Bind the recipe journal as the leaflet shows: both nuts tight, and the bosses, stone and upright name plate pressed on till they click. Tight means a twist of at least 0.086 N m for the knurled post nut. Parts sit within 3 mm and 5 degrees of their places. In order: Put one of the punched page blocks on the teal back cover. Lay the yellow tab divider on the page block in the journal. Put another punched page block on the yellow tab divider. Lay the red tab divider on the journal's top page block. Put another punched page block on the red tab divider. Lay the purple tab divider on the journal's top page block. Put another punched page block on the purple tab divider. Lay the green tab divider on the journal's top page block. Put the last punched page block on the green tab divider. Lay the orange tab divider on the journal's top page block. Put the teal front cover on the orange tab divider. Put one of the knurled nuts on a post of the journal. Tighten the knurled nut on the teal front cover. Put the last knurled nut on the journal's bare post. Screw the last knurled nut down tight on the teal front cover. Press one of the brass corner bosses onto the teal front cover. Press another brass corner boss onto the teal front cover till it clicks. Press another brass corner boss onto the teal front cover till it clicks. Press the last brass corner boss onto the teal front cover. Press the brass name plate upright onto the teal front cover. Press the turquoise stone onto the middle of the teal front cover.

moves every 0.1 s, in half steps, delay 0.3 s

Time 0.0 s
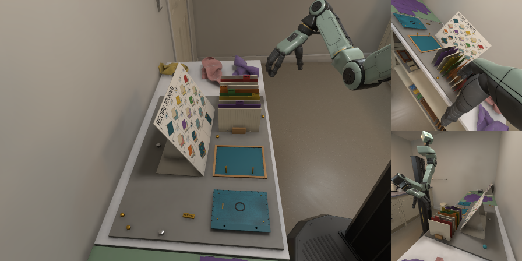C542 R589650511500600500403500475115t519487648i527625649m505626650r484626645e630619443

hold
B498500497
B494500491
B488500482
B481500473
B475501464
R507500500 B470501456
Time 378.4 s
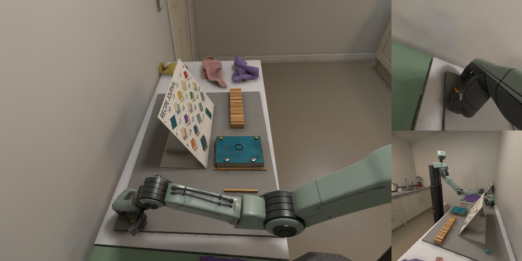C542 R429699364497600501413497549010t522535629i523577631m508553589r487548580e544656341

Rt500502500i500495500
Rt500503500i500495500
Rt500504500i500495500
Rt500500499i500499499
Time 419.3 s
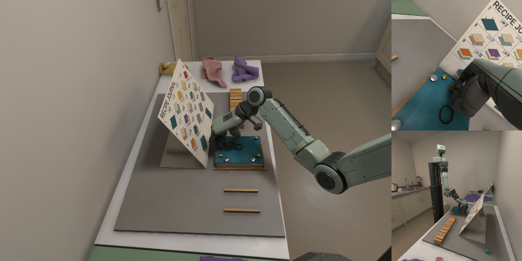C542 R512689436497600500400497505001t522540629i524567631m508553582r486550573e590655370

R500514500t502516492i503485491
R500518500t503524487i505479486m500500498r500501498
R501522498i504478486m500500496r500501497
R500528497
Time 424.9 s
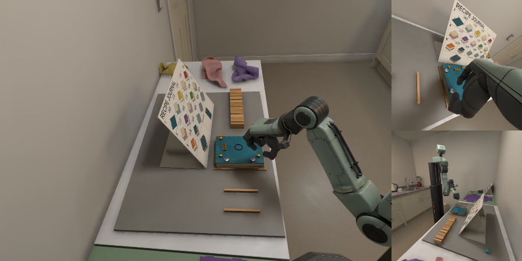C542 R542668406499600500430500572013t522533629i523579631m508552590r486549580e609666338

B499500509
B498500515
B498500520
B498500524
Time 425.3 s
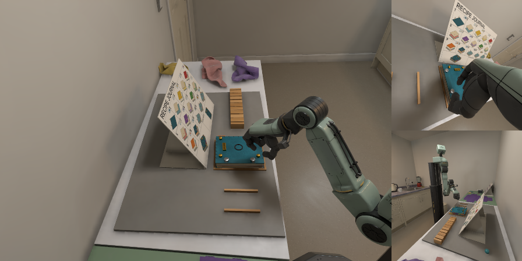C542 R542668406500600500430500571013t522533629i523579631m508552590r486549580e609666338

R498500499 B497500528
B497500532
B496500537
B496500541
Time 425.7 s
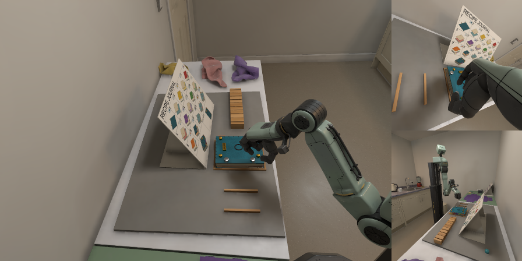C542 R538668400500600500426500567013t522533629i523579631m508552590r486549580e609666336

B496500545
B495500548
R498500499 B494500552
B494500555
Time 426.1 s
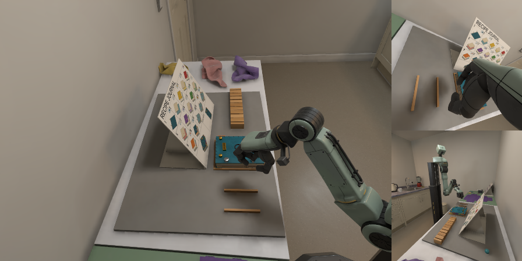C542 R532668389500600500419500559013t522533629i523579631m508552590r486549580e610666333

B494500558
B494500560
B494500563
B494500565
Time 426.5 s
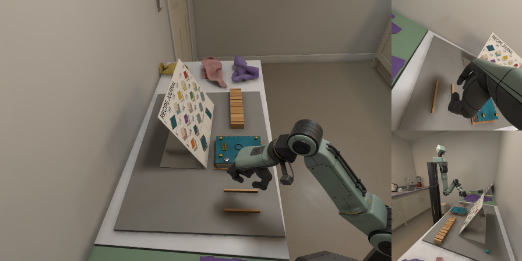C542 R526668371500600500411500545013t522533629i523579631m508552590r486549580e612666329

B493500566
B493500567
B493500569
B493500570
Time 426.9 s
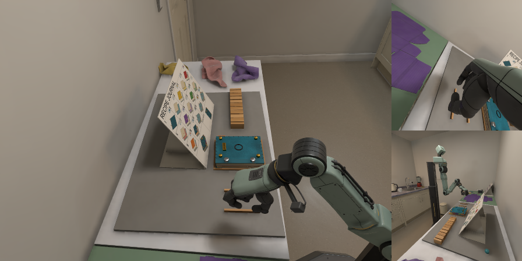C542 R523668350500600500404500527013t522533629i523579631m508552590r486549580e615666325

B493500571
R501500498 B493499571
B493500570
B493500569
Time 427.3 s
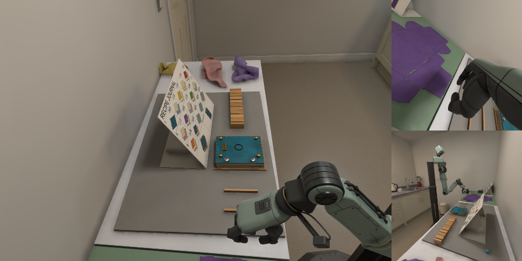C542 R524668326500600500400500506013t522533629i523579631m508552590r486549580e619666321

B493500569
B493500567
B493500565
B493500564
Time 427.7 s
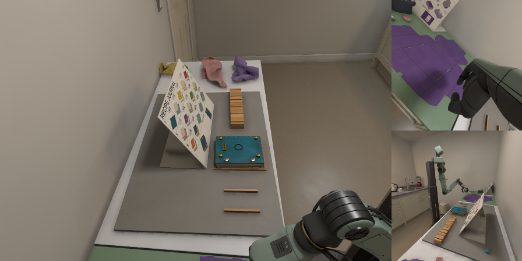C542 R530668301500600500401500485013t522533629i523579631m508552590r486549580e625666317

B493500562
B494500559
B494500556
B494500553
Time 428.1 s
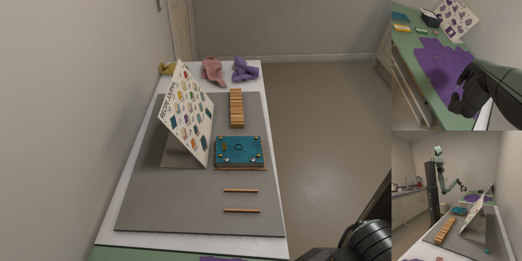C542 R541668281500600500406500465013t522533629i523579631m508552590r486549580e630666315

R499500502 B495500550
B496500546
B496500541
B496500537
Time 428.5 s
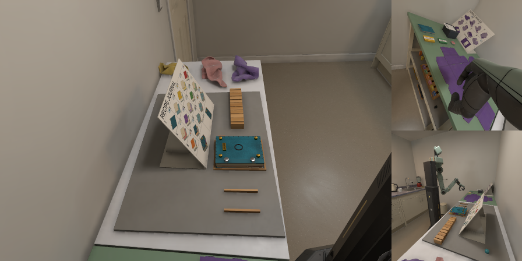C542 R553668265500600500414500450013t522533629i523579631m508552590r486549580e635666315

B496500533
B496500529
B497500525
B498500521
